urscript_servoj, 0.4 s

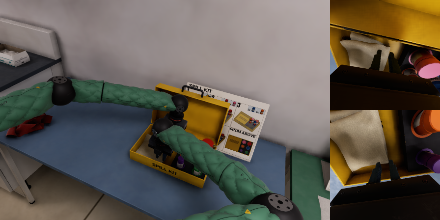R joints 88 54 -102 112 -103 71 -117, 738 -251 814, 14 5 -99, -3 -100 -6, 22. L joints 87 -5 -101 56 -85 84 -121, 871 -250 822, -7 5 -100, -3 -100 -5, 22. Torso joints 612. Base. Camera 84 -507 1634, 74 29 -61, 40 -91 6
servoj([1.5299, 0.9363, -1.7806, 1.9591, -1.7956, 1.2426, -2.0426]) # right
rq_move(203) # right
servoj([1.5217, -0.0905, -1.7609, 0.9781, -1.4778, 1.4613, -2.1094]) # left
rq_move(205) # left
set_torso([0.612])
set_base([0.000, 0.000, 0.0000])

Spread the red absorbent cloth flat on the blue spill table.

servoj([1.5994, 0.9119, -1.7387, 1.9906, -1.7625, 1.3559, -1.9656]) # right
servoj([1.5970, 0.0573, -1.7116, 1.1677, -1.4594, 1.4720, -2.1308]) # left
set_base([0.000, 0.000, -0.0004])
